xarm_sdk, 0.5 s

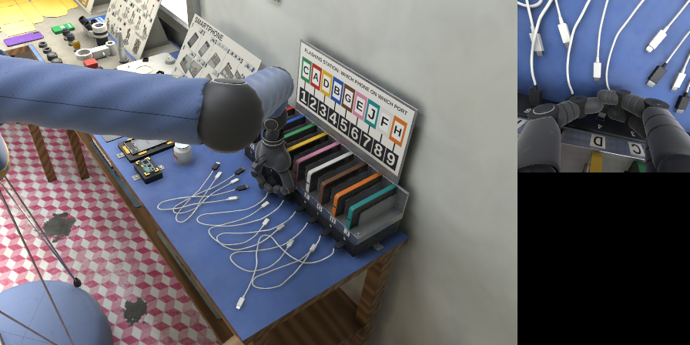R 770 -400 21, 5 -1 -100, -17 99 -1, 0, tips 0 -12 159, 15 0 157, -15 17 163. Base. Camera 107 -1206 1001, 45 60 -66, 81 -59 1
arm.set_servo_cartesian([770.2, -399.7, 20.7, -179.3, 2.5, -170.3])
arm.set_gripper_position(0)
arm.move_thumb(0.0, -12.2, 158.8)
arm.move_index(15.2, -0.5, 156.9)
arm.move_middle(-15.2, 17.1, 163.5)
base.move(0.0, 0.0, 0.0)

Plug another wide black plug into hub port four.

arm.set_servo_cartesian([751.8, -391.7, 12.4, -180.5, 1.9, -177.2])
arm.move_thumb(0.0, -4.3, 154.0)
arm.move_index(15.2, -1.0, 157.2)
arm.move_middle(-15.2, 2.1, 155.5)
